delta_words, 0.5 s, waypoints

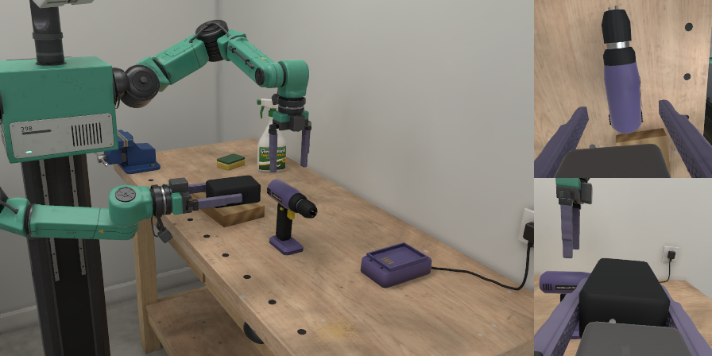R -71 455 1102, 93 0 37, 37 0 -93, 70. L 65 451 1283, 0 100 0, -87 0 -49, 80. Camera 683, 1 36 93, 100 -2 0

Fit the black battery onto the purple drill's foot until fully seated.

R down 15 tipnear 26 tipright 11 close 10 L down 40 ccw 1
